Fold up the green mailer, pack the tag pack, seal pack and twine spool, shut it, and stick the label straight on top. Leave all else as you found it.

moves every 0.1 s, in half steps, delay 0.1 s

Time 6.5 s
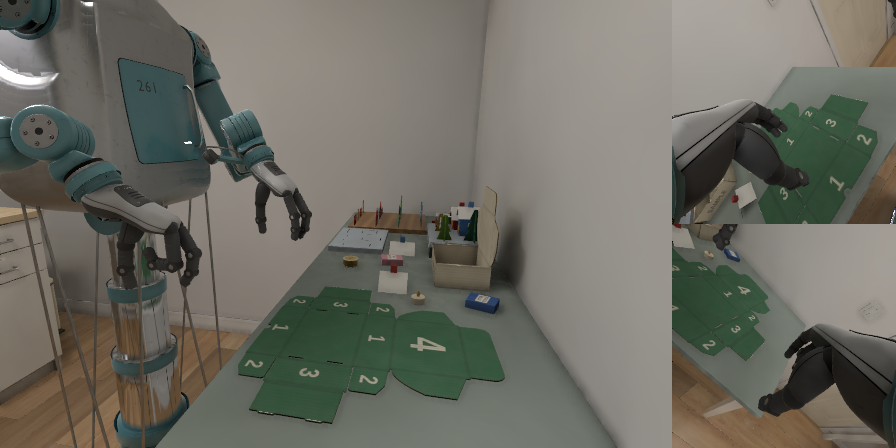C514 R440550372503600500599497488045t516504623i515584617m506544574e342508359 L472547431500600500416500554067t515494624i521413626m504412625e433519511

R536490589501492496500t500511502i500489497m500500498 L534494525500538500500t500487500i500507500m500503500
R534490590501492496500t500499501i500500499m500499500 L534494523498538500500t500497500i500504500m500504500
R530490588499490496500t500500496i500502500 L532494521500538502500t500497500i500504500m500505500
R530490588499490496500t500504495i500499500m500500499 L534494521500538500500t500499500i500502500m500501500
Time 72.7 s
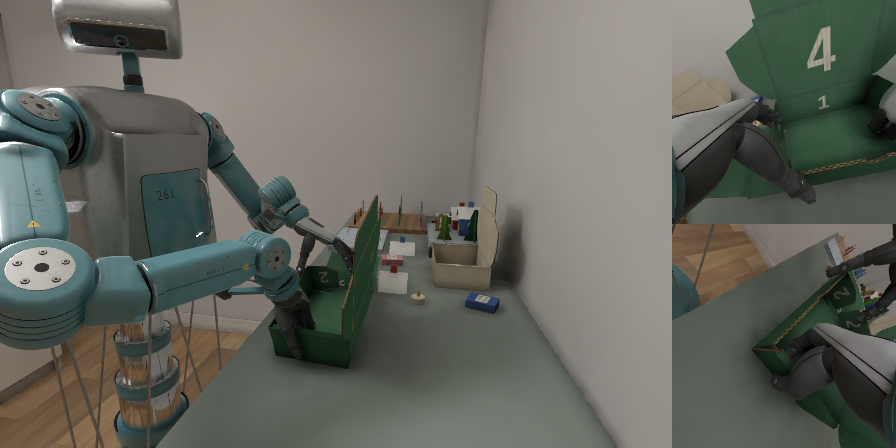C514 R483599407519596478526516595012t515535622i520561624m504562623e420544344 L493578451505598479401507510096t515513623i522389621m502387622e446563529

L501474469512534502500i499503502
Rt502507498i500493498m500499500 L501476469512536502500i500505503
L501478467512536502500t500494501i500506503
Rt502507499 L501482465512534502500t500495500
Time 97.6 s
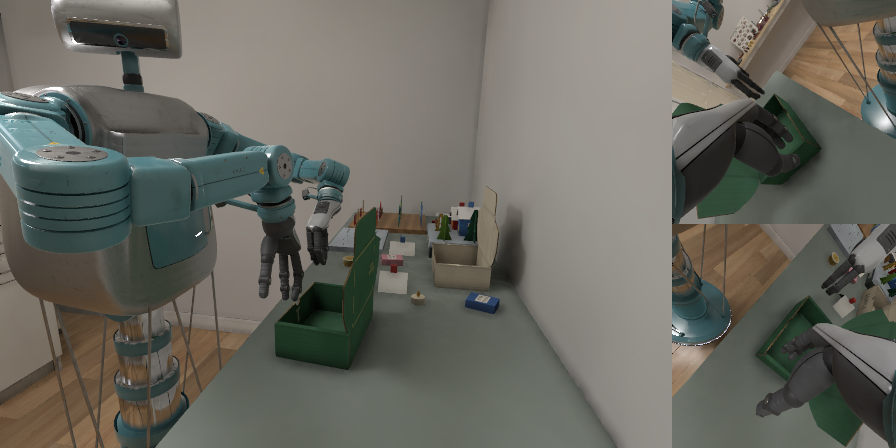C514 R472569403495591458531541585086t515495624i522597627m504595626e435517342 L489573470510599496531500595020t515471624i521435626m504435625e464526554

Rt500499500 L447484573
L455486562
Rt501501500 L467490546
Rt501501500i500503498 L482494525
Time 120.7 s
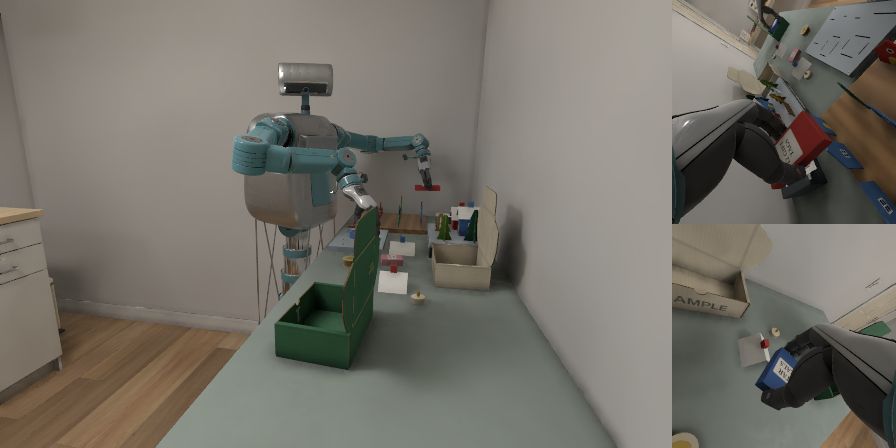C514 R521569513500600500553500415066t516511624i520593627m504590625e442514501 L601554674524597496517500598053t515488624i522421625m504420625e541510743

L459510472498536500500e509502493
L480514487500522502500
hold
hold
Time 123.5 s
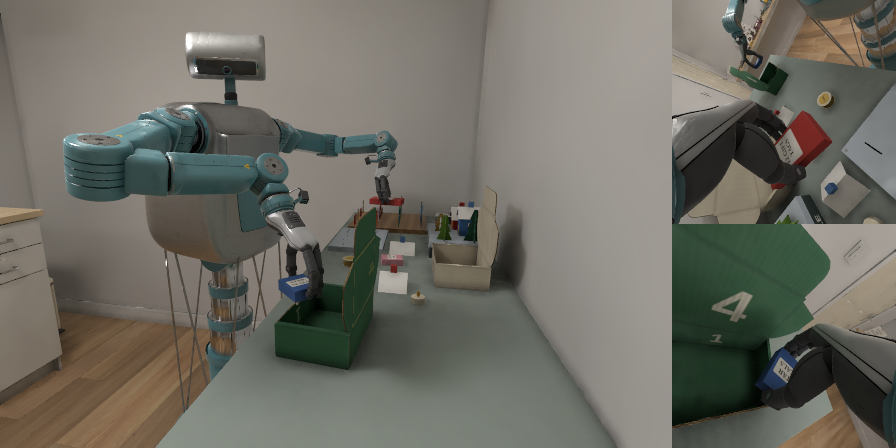C514 R482569412500600500559500419065t516511624i521593627m504590625e406514398 L542554572523597492534500594053t515488624i522421625m504420625e490510646

B499435506
B498438505
B498442505
B499446505
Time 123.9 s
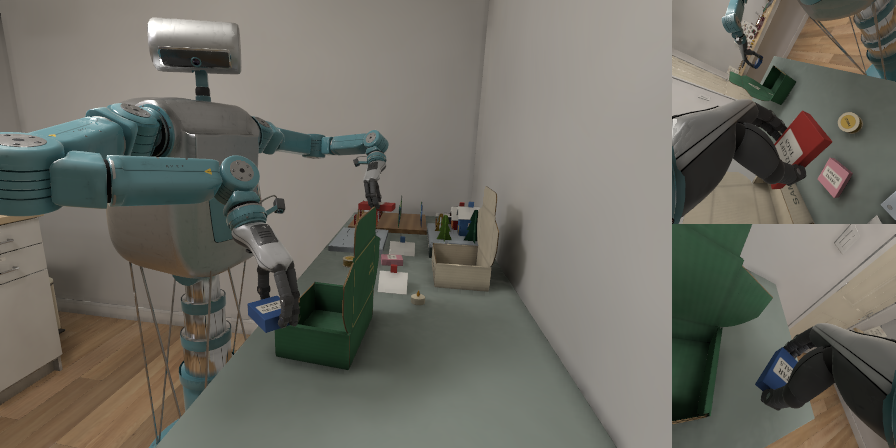C514 R475569390500600500560500420065t516511624i521593627m504590625e397514371 L532554550523597492533500594053t515488624i522421625m504420625e477510620

B499449505
B499454504
B499459503
B499464503
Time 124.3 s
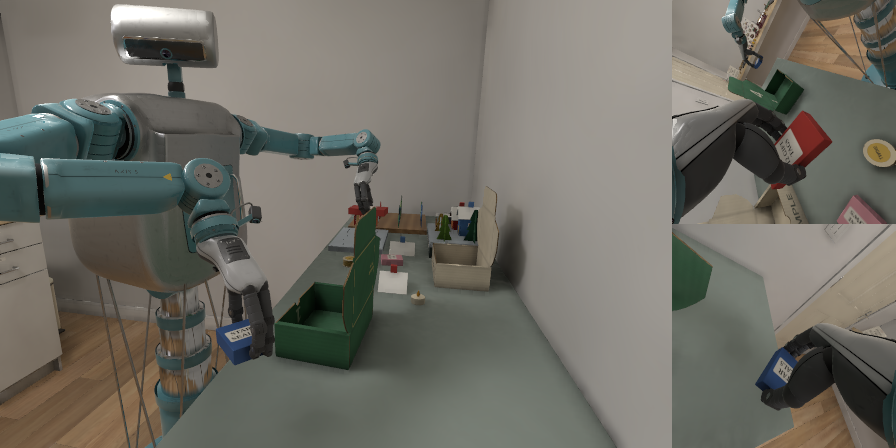C514 R468569367500600500561500421065t516511624i521593627m504590625e391514349 L523554529523597493531500595053t515488624i522421625m504420625e467510599

Rt499510499i499500500 B499470503
B499476502
B499482501
B499488501
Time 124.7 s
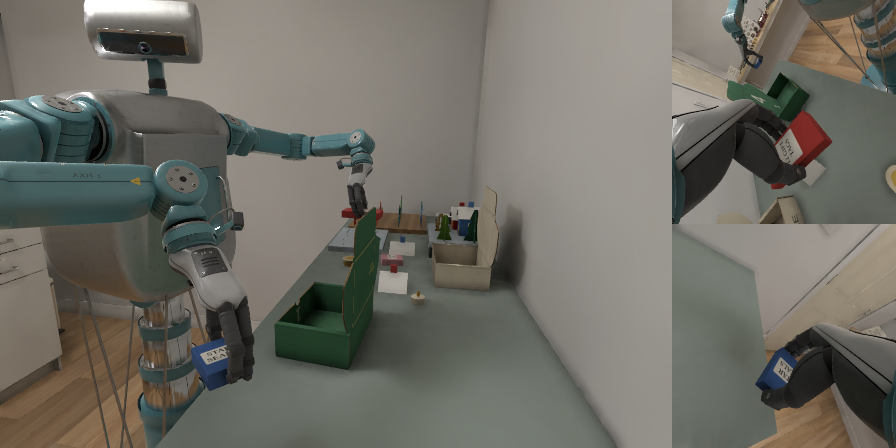C514 R464569356500600500562500422065t516511624i520593627m504590625e388514336 L518554518523597493531500595053t515488624i522421625m504420625e462510587

B500494501
Rt498509500
hold
hold
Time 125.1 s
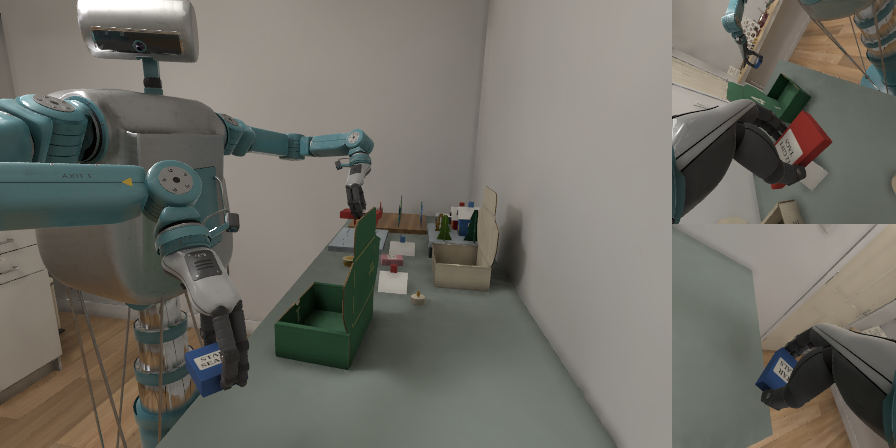C514 R464569354500600500562500422066t516511624i520593627m504590625e387514333 L517554516523597493530500595053t515488624i522421625m504420625e460510584

Lt500487499i499508500m501504500
hold
hold
L495502497
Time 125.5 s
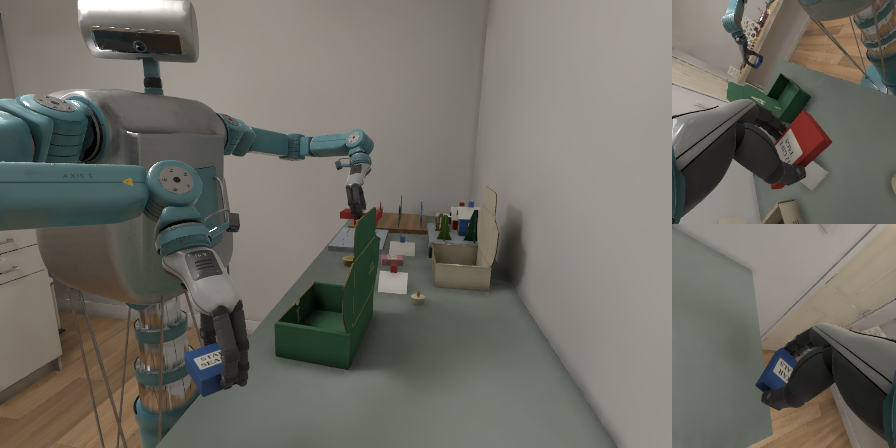C514 R464569354500600500562500422066t515511625i520593627m504590625e387514333 L517554516523597493530500595053t515488624i521421626m505420626e460510584

L465508473
L435518445
L422522431
L427524424
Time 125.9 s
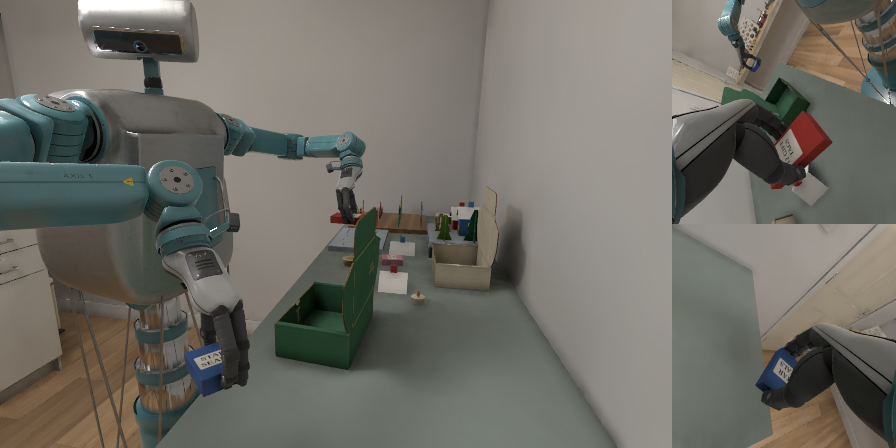C514 R464569354500600500562500422066t515511625i520593627m504590625e387514333 L508557508523597493530500595053t515488624i521421626m505420626e459510585

L435524419
L440524414
L449526409
L458526403500498500500
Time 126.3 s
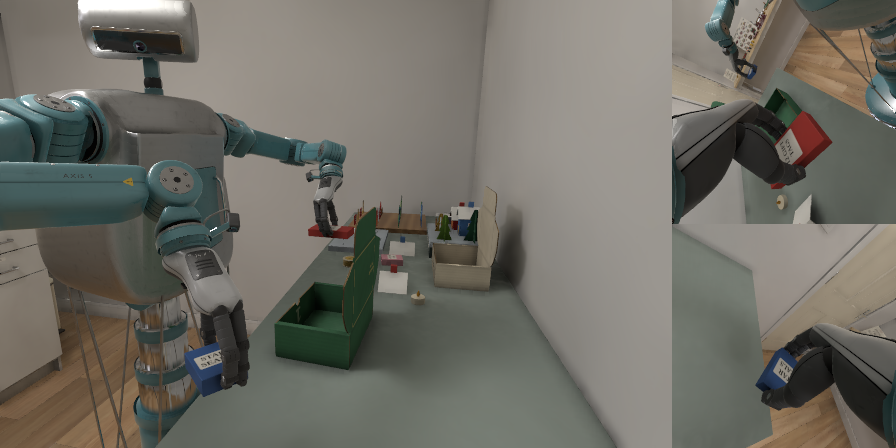C514 R464569354500600500562500422066t515511625i520593627m504590625e387514333 L494562491523597493530500595053t515488624i521421626m505420626e462515582

L468526400e554550433
L478524398
L490524398
L498524397498500500500
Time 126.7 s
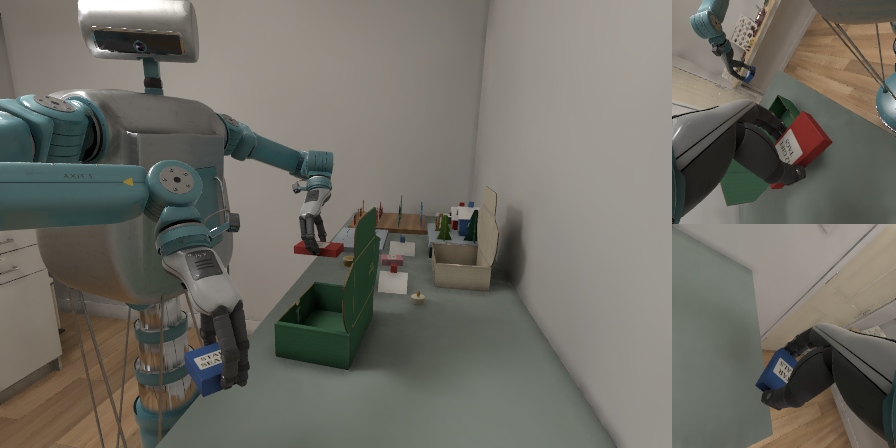C514 R464569354500600500562500422066t515511625i520593627m504590625e387514333 L488568470523597494529499596053t515488624i521421626m505420626e473526567

L508524396
L516524396
L523522399
L527520405500498500500
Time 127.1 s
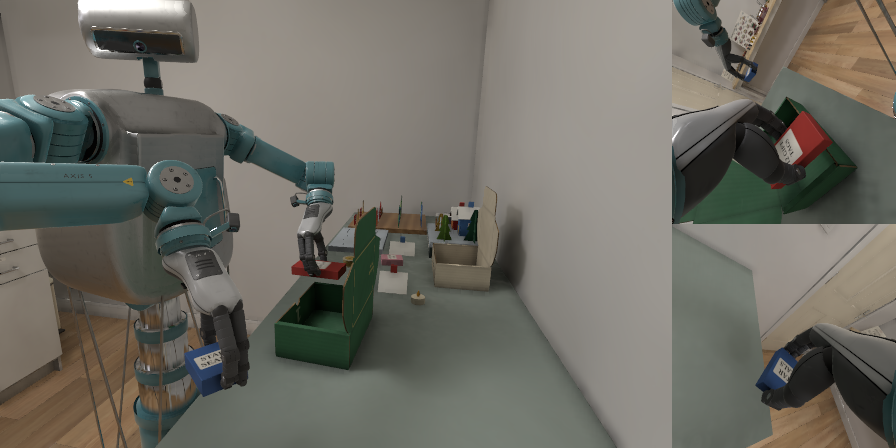C514 R464569354500600500562500422066t515511625i520593627m504590625e387514333 L490573447523597493529500596053t515488624i521421626m505420626e481535546

L526516421
L522512444
L514506472t502487499i499509499
hold
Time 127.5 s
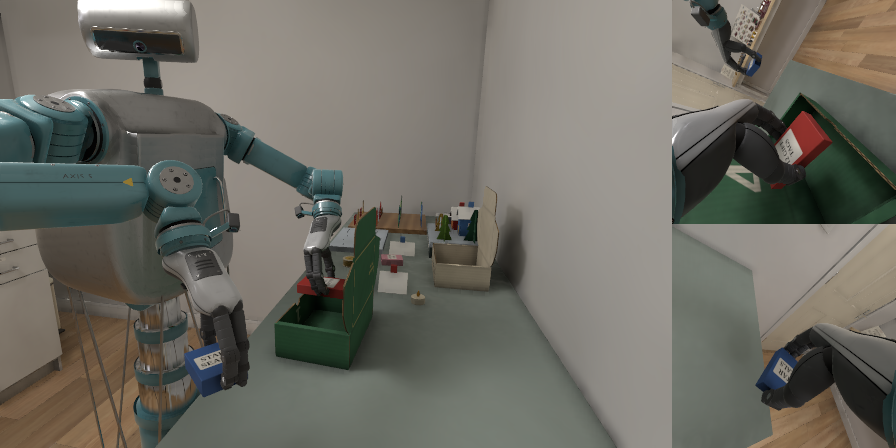C514 R464569354500600500562500422066t515511625i520593627m504590625e387514333 L494576432523597494529500596053t515488624i521421626m505420626e484537528

hold
L500500502
hold
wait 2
L502538502
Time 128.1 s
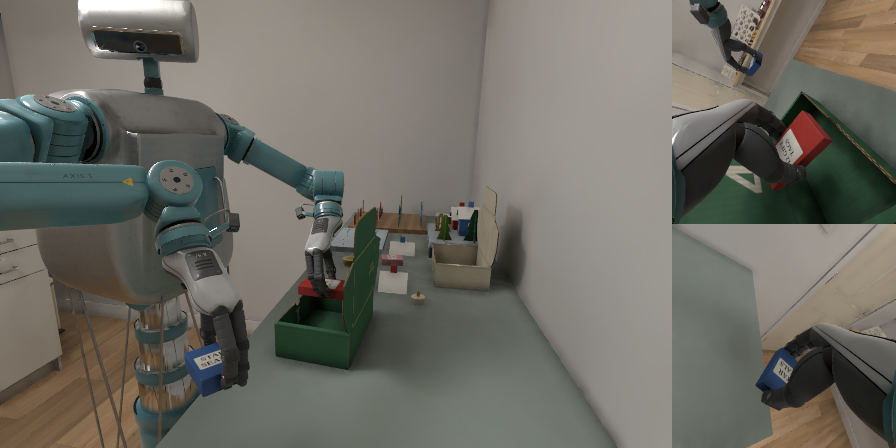C514 R464569354500600500562500422066t515511625i520593627m504590625e387514333 L495576432523597493529500596053t516488624i521421626m505420626e484537527

L502576502
L502584502
L500570502
L500556502
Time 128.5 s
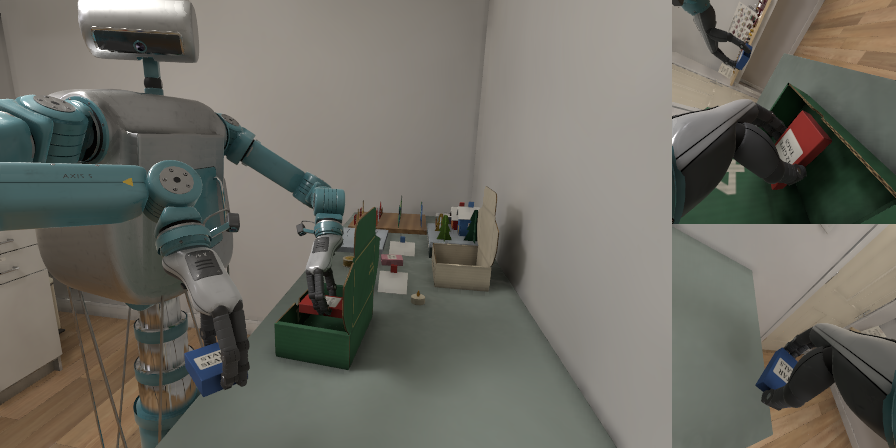C514 R464569354500600500562500422066t515511625i520593627m504590625e387514333 L495588432523597493529500596053t516488624i521421626m505420626e481542528

L500544500
L500530500t500487499m500504499
L498518500t500491499i500507499m500503499
L500508500t500497500i500502500m500501500
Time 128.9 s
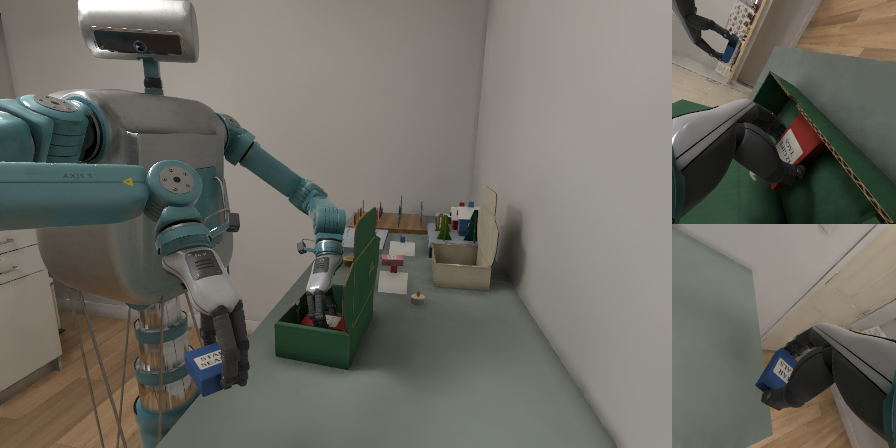C514 R464569354500600500562500422066t515511625i520593627m504590625e387514333 L495598432523597493529500596053t516488624i521421626m505420626e478546527

Lt500501500i500499500m500499500
Lt500501500i500498500m500498500
L500500500t500501500i500498500m500498500
Lt500502500i500497500m500497500
Rt500510499m500491500 Lt500505500i500494500m500495500
Lt500504500
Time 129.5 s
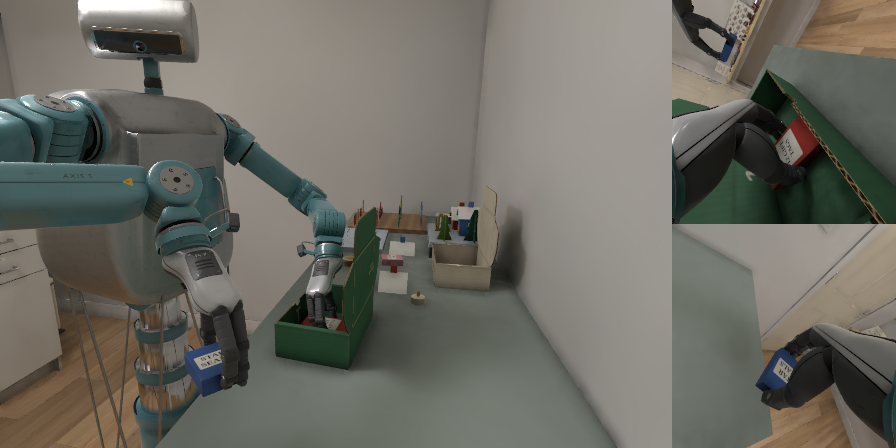C514 R464569354500600500562500422066t515511625i520593627m504590625e387514333 L495599432523597493529500596058t516491624i521418626m504417626e478546527

Lt500502500
hold
Ri500499500m501489499 Lt500499500
hold
hold
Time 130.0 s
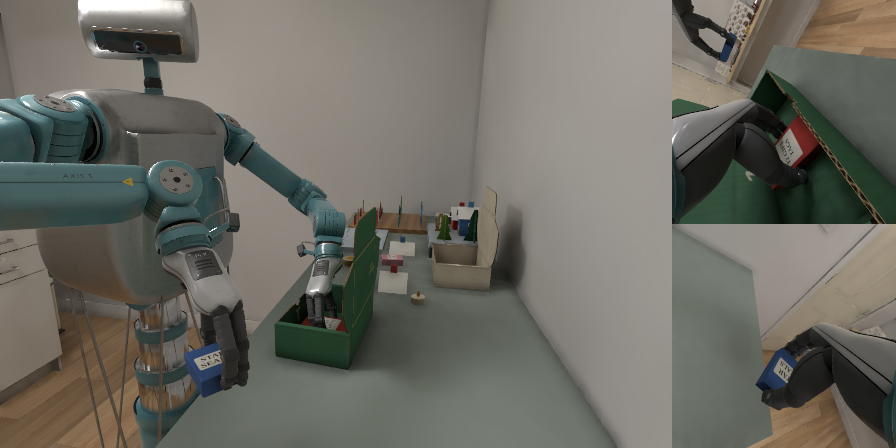C514 R464569354500600500562500422065t515511624i520593627m504591626e387514333 L495599432523597493529500596066t516494624i521413626m504413626e478546527

R516498540500490500500 L500468500
R533496582500480500500 L500436500
R540494601500476500500 L502414500e525462506
R540496599500478500500 L501410508500498500500
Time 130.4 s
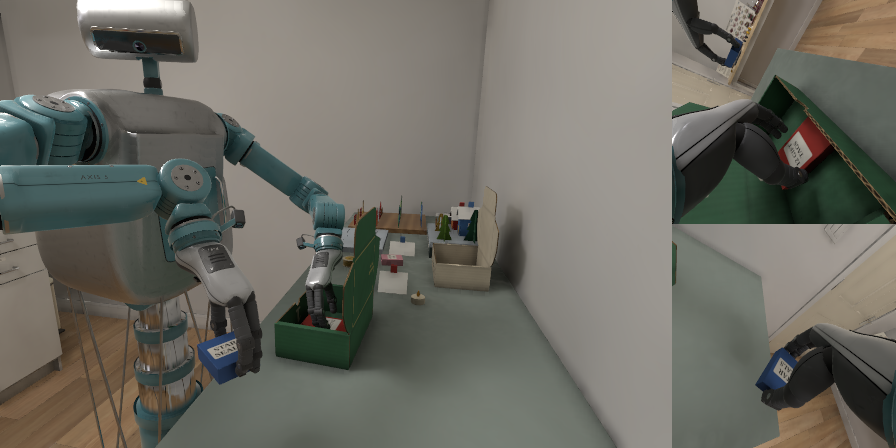C514 R467569362500600500568500426065t516511624i520593627m504590626e393517334 L495593432523597493529500596065t516493624i521413626m504413626e479544528

R538498597500478500500 L506432540501488504500
R538500599500476500500e579520536 L514464577500476510500
R540500601500476500500e580514542 L517482596498470512500
R540502599500476500500e576516547 L518486598498470512500
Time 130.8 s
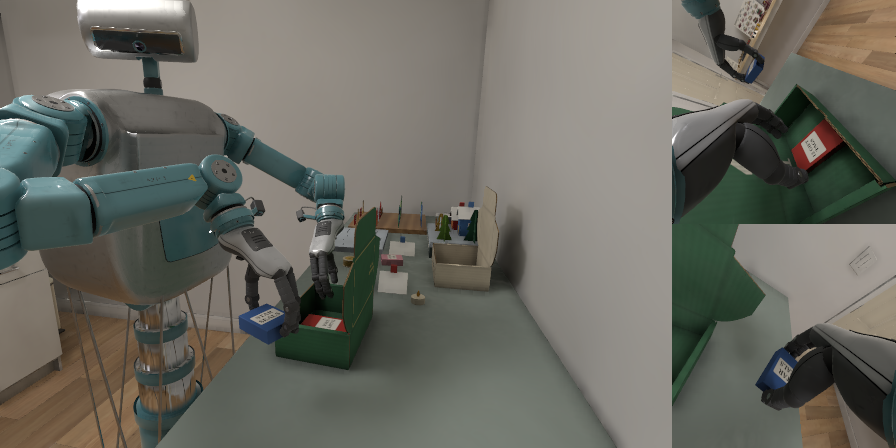C514 R476568383500600500579500439065t516511624i520593627m504590626e410522341 L497579440521598495520501598065t516493624i521413626m504413626e482538536

R538506597500476500500e571518552 L517486596500470512500
R539510595502476500500e566516556 L517484596500468510500
R537516595502476500500e560514559 L518482598500468510500
R535524592500478498500 L518484598500470512500
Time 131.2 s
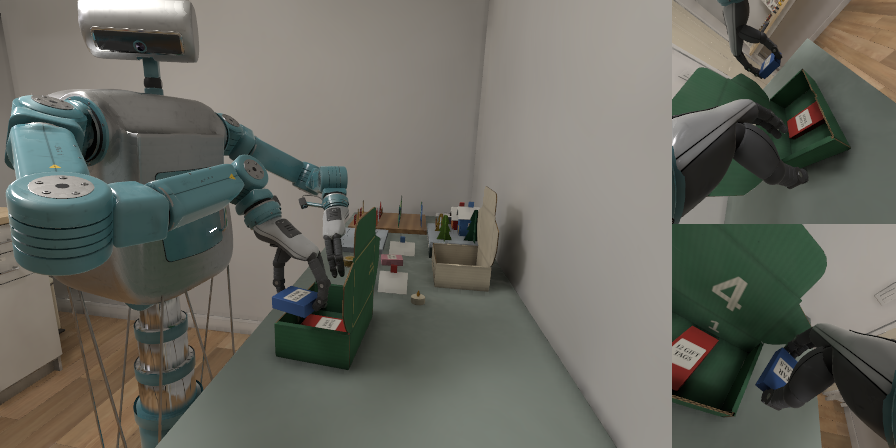C514 R484569404500600500589500454065t516511624i520593627m504590626e426526352 L500575461513599498497503600065t516493624i521413626m504413626e477534555

R527532567500478498500 L517484596500470512500
R516534540502478500500 L517484593500468512500
R506522515502486500500 L512486577502468512500
L509490555502472510500
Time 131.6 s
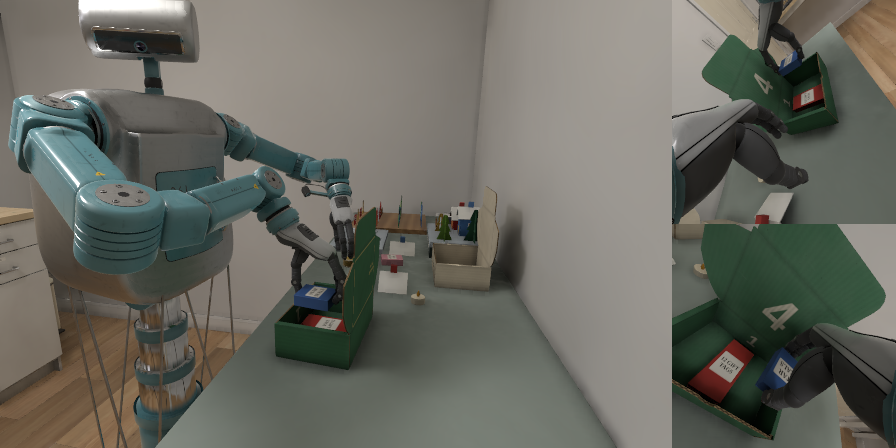C514 R490575419500600500595500469065t516511624i520593627m504590626e433529361 L504572482505600499474502596065t516493624i521413626m504413626e468526572

L507496529499482506500
R500500500500500500500
hold
hold
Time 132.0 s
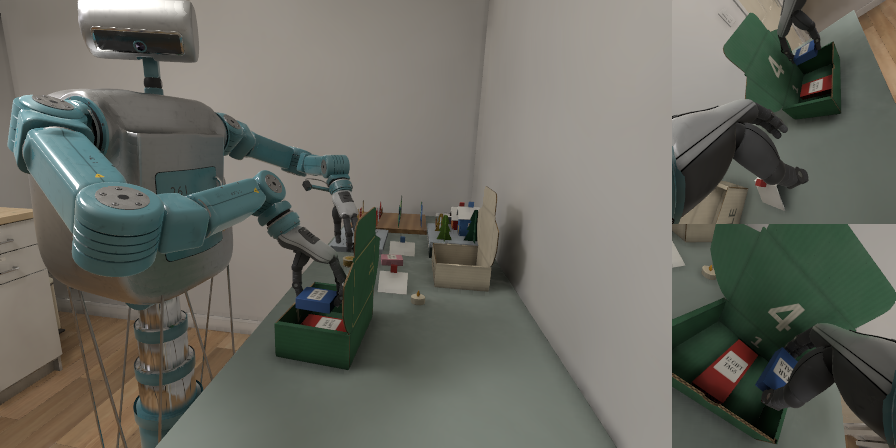C514 R491576419500600500596500471065t516511624i520593627m504590626e433530361 L505570490500600499460501592065t516493624i521413626m504413626e465523577

hold
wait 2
R500538498
R502576498
R500584498e487534508
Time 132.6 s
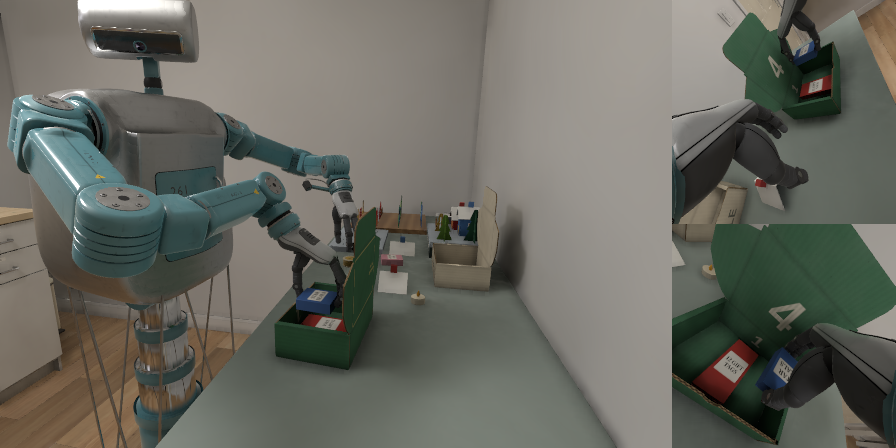C514 R491579419500600500596500471065t516511624i520593627m504590626e432531361 L505570490500600500461500592065t516493624i521413626m504413626e465523577

R500570500e491524509
R500556500
R500544500
R500530500
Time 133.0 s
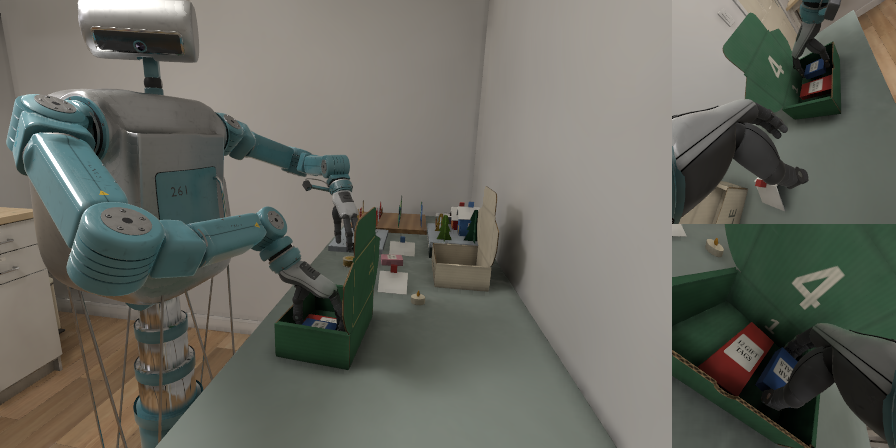C514 R491595419500600500596500471065t516511624i520593627m504590626e430537363 L505570490500600500461500592065t516493624i521413626m504413626e465523577

R500518500t499508499i501500500m500493499
R500508500t500503500i501500500m500497500
Rt500499500i500501500m500501500
Rt500499500i499502500m500501500
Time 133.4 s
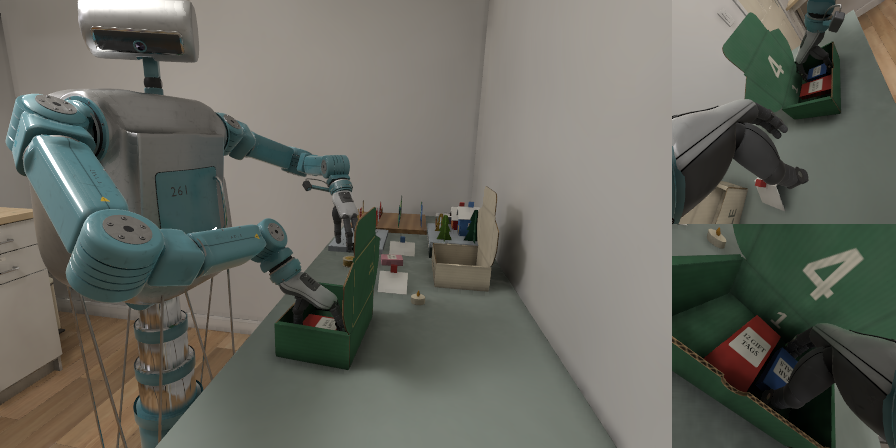C514 R491599419500600500596500471066t515511624i521593627m504590626e429539364 L505570490500600500461500592065t516493624i521413626m504413626e465523577

Rt500498500i499502500m500502500
Rt500498500i500503500m500502500
Rt500492500i500505499m500506500
Rt500489500i501507498m500505500
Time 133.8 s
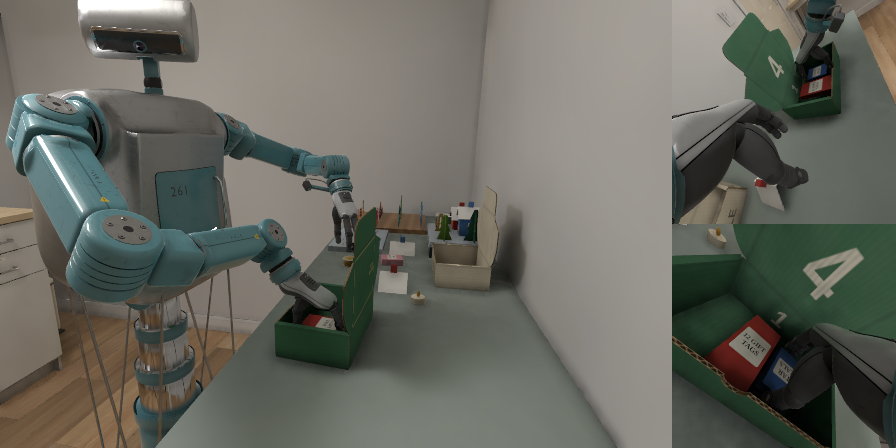C514 R491599419500600500596500471072t515508624i520596627m504593626e429539364 L505570490500600500461500592065t516493624i521413626m504413626e465523577

Rm500502500
hold
Ri500503499
Ri500502499
Ri500501499
Ri500504498
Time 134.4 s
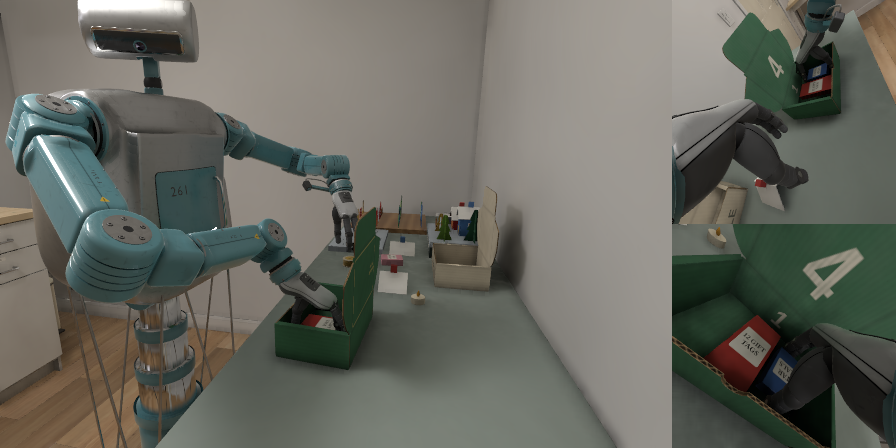C514 R491599419500600500596500471085t515497624i521598627m504597626e429539364 L505570490500600500461500592065t516493624i521413626m504413626e465523577

hold
R500496500 L501500506500498500500t500503500i500497500m500497500
R500470500i501501498 L506506538500484500500
R500438500 L509512571500470500500m500497500
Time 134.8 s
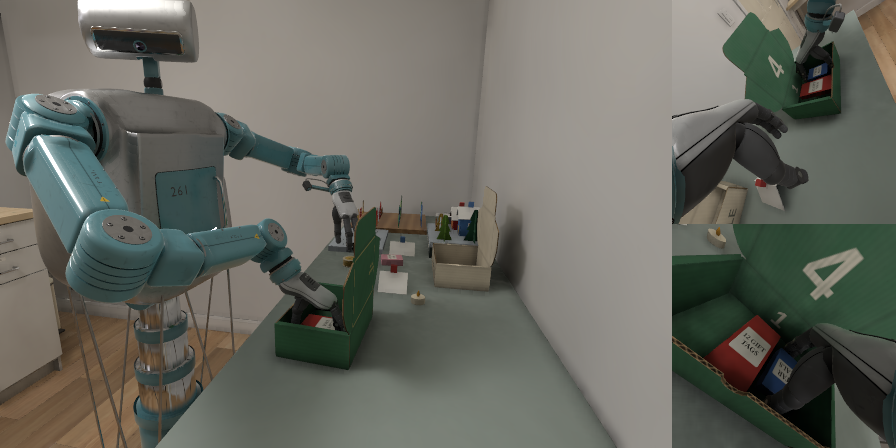C514 R491599419500600500596500471084t515497624i521597627m504597626e429539364 L505570490500600500460500592066t516494624i521412626m504413626e464522577

R500414500e516462487 L512514587500462500500
R492408499500498500500i500500499e513456482 L512514589500460500500
R460436488500484500500m500500499 L512514589500460500500
R423468474500470500500 L512514589500462500500
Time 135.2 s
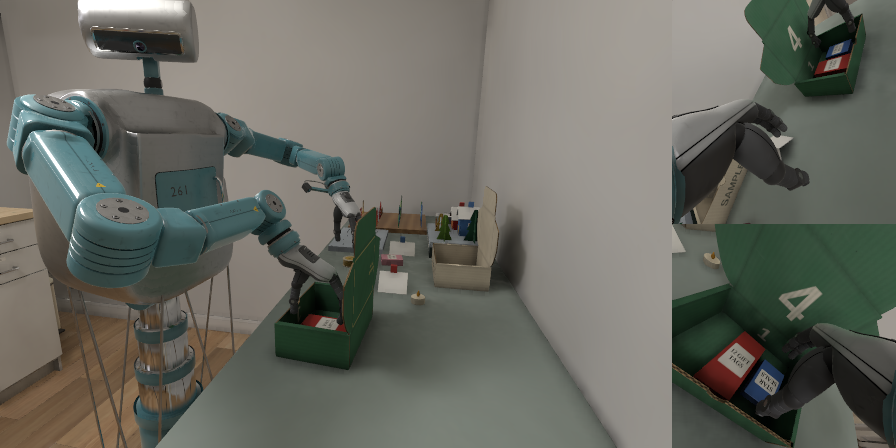C514 R491585419500600500596500471084t515497624i521597625m504596626e431532361 L507573504500600500441500581071t515496624i521410626m504410626e455514586

R407484462500462500500 L512514589502462500500
R409486452498460502500 L512514589502462500500
R427484437498460502500 L512516589500462500500
R445482424500460502500e388436429 L511516585500460500500
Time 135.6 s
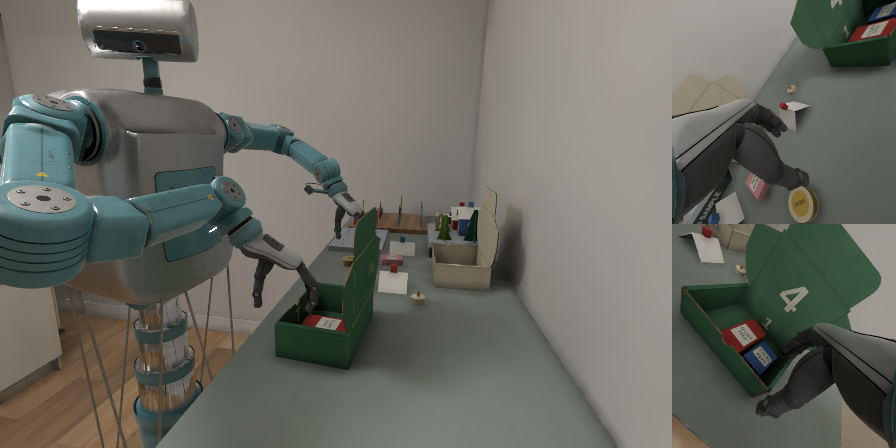C514 R473577411500600500600500496084t515497624i521597625m504596625e416527346 L510576526500600500419500558071t515496624i521410626m504410626e447502592

R464480413500460502500 L509512571500460500500
R481482408500462502500 L508508551500464500500
R507482406500462502500 L504504528500478500500
R530484408500462500500
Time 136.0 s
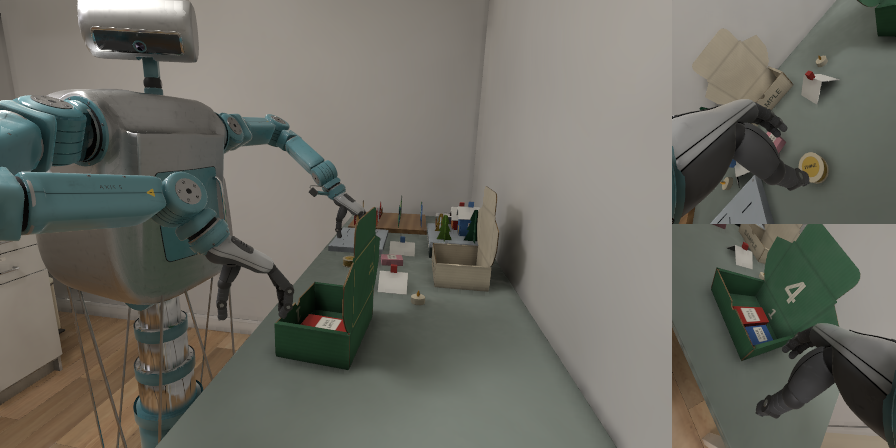C514 R464573394500600499597501525084t515497624i521597625m504596625e392514334 L513579541500600499406500533071t515496624i521410626m504410626e443496593

R539486427502460500500
R533490450500462500500
R519496477500476500500
R505500493
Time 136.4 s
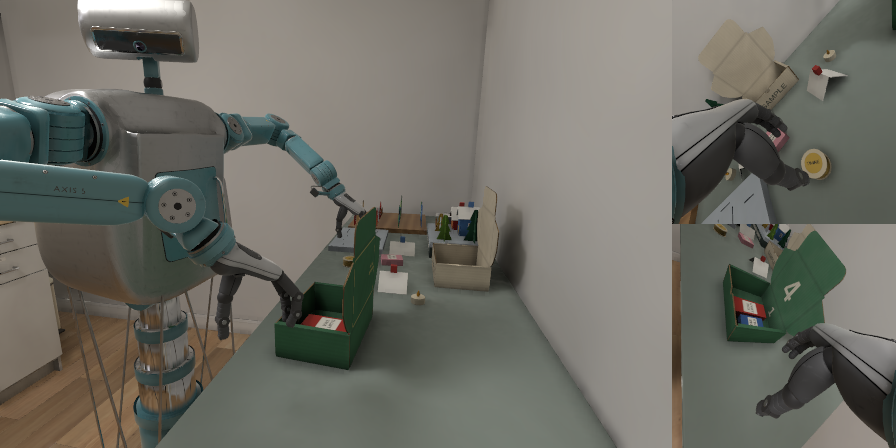C514 R470570378500600500586500551084t515497624i521597625m504596625e388508332 L513579542500600500405500530071t515496624i521410626m504410626e442496593

hold
hold
hold
hold
hold
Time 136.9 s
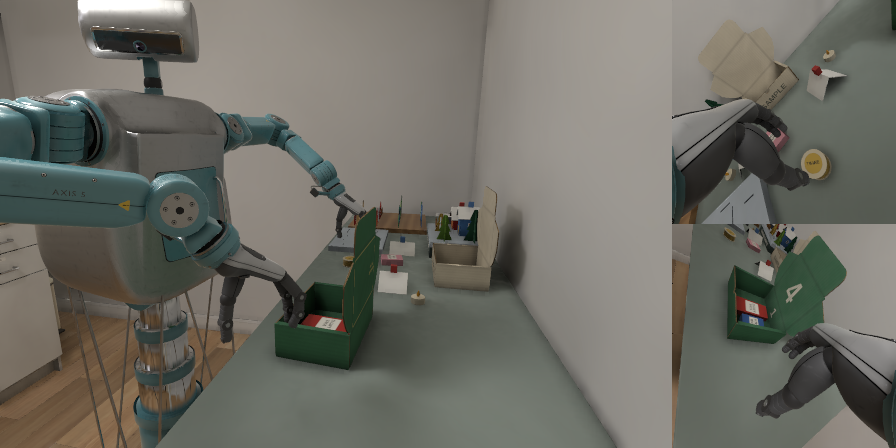C514 R471570377500600500584500554084t515497624i521597625m504596625e388508332 L513579542500600500405500530071t515496624i521410626m504410626e442496593

hold
hold
R500500502
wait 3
L496546501
